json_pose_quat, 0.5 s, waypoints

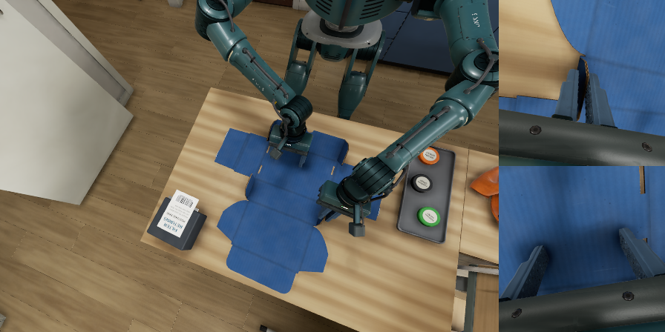R 538 -46 877, 23 0 -97, -2 -100 0, 82. L 682 101 921, 34 -18 -92, -6 -98 17, 10. Base. Camera 795 -3 1583, -27 -20 -94, -32 94 -11
{"right": {"position": [0.538, -0.046, 0.877], "rotation": [0.000, 0.993, -0.010, 0.115], "gripper": 0.082}, "left": {"position": [0.682, 0.101, 0.921], "rotation": [0.090, 0.981, -0.014, 0.172], "gripper": 0.010}, "base": [0.000, 0.000, 0.000]}

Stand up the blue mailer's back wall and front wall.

{"right": {"position": [0.537, -0.052, 0.864], "rotation": [0.005, 0.994, -0.010, 0.110]}, "left": {"position": [0.678, 0.101, 0.922], "rotation": [0.094, 0.980, -0.020, 0.172], "gripper": 0.000}}
